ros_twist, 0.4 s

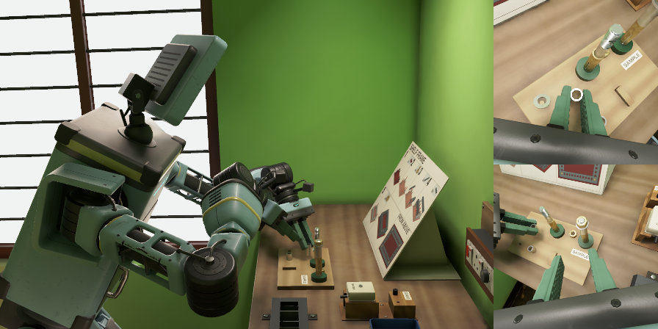R 481 -51 149, 56 38 -73, 56 -83 -1, 35. L 531 115 52, 38 -46 -80, -76 -65 1, 15. Base. Camera 500 -1390 662, -8 97 -25, 100 7 -4

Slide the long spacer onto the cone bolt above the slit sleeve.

right_twist: {linear: {x: 0.000, y: 0.000, z: 0.000}, angular: {x: 0.00, y: 0.00, z: 0.00}}
right_gripper: {position: 0.035}
left_twist: {linear: {x: -0.002, y: -0.004, z: 0.121}, angular: {x: 0.00, y: 0.00, z: -0.02}}
left_gripper: {position: 0.000}
cmd_vel: {linear: {x: 0.000, y: 0.000}, angular: {z: 0.000}}
